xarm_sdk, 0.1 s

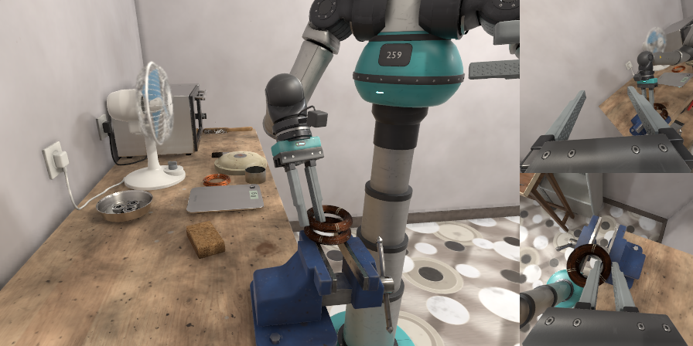R 394 -5 165, 24 44 -87, 87 -50 -1, 20. L 413 207 433, 33 -94 -7, -87 -27 -42, 80. Camera 835 247 447, -72 -59 -37, -63 77 -2
right.set_servo_cartesian([394.0, -4.5, 164.6, -179.6, -29.9, 59.9])
right.set_gripper_position(211)
left.set_servo_cartesian([412.9, 206.9, 432.6, -99.5, -64.8, -152.0])
left.set_gripper_position(850)

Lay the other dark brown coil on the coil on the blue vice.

right.set_servo_cartesian([394.7, -5.3, 157.6, -179.5, -30.0, 59.8])
right.set_gripper_position(0)
left.set_servo_cartesian([412.8, 206.8, 432.7, -99.4, -64.8, -152.0])
